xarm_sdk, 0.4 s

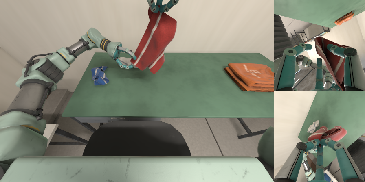R 505 -73 1298, 57 0 -82, -82 0 -57, 3, tips 0 -7 148, 8 7 145, -9 7 146. L 542 20 1068, -34 -88 -35, 94 -32 -9, 49, tips 0 33 146, 28 -16 147, -28 -16 146. Base. Head 0 52. Camera 102 1 1363, 61 0 -79, 0 -100 0
right.set_servo_cartesian([504.9, -73.5, 1298.4, -145.2, -0.1, -89.7])
right.set_gripper_position(20)
right.move_thumb(0.0, -7.5, 147.5)
right.move_index(7.8, 6.5, 145.1)
right.move_middle(-8.6, 7.4, 146.5)
left.set_servo_cartesian([542.0, 20.5, 1067.6, -165.1, 68.9, 84.9])
left.set_gripper_position(293)
left.move_thumb(0.0, 32.6, 146.3)
left.move_index(28.3, -16.2, 146.7)
left.move_middle(-27.9, -16.0, 146.4)
base.move(0.0, 0.0, 0.0)
head.move(0.0, 52.1)

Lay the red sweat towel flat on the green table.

right.set_servo_cartesian([504.8, -73.4, 1298.7, -145.1, -0.2, -89.8])
right.set_gripper_position(261)
right.move_thumb(0.0, 27.1, 121.0)
right.move_index(-27.0, -15.9, 110.4)
right.move_middle(27.9, -15.6, 109.2)
left.set_servo_cartesian([542.1, 20.5, 1067.6, -165.2, 68.8, 84.8])
left.set_gripper_position(203)
left.move_thumb(0.0, 25.6, 146.2)
left.move_index(20.3, -11.6, 146.7)
left.move_middle(-21.3, -12.5, 146.4)
head.move(-0.2, 52.0)
